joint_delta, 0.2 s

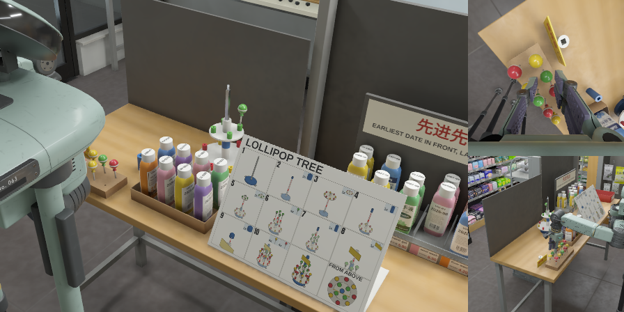R joints -105 101 79 111 72 87 -65, 558 311 115, 14 -10 -99, 82 -54 17, 31. Torso joints 618. Base. Camera -383 -745 946, 74 39 -55, 49 -87 4

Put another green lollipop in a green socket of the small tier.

R508493512492502499502500 B500500500
